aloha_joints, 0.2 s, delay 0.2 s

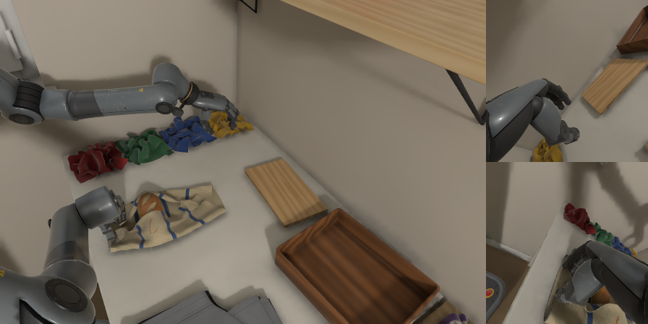R joints 40 25 -97 97 27 -31 16, 315 123 17, 1 1 -100, 7 100 1, 43, tips 16 16 124, 26 75 125, 6 76 125, -15 75 121. L joints 19 25 -19 86 11 -50 17, 680 259 175, 22 7 -97, -97 14 -21, 49, tips 17 -14 123, 27 -79 124, 6 -80 124, -16 -80 121. Torso joints 794. Camera 405 -538 740, 31 70 -64, 92 -38 3
[0.326, 0.436, -0.324, 1.508, 0.198, -0.865, 0.299, 0.51, 0.017, -0.014, 0.123, 0.027, -0.079, 0.124, 0.006, -0.080, 0.124, -0.016, -0.080, 0.121, 0.706, 0.444, -1.688, 1.690, 0.474, -0.538, 0.280, 0.44, 0.016, 0.016, 0.124, 0.026, 0.075, 0.125, 0.006, 0.076, 0.125, -0.015, 0.075, 0.121, 0.794]

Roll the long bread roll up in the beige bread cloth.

[0.326, 0.437, -0.324, 1.508, 0.198, -0.866, 0.299, 0.51, 0.017, -0.014, 0.123, 0.027, -0.079, 0.124, 0.006, -0.080, 0.124, -0.016, -0.080, 0.121, 0.701, 0.444, -1.690, 1.682, 0.476, -0.530, 0.278, 0.15, 0.018, 0.036, 0.120, 0.026, 0.064, 0.123, 0.006, 0.069, 0.123, -0.015, 0.068, 0.121, 0.794]
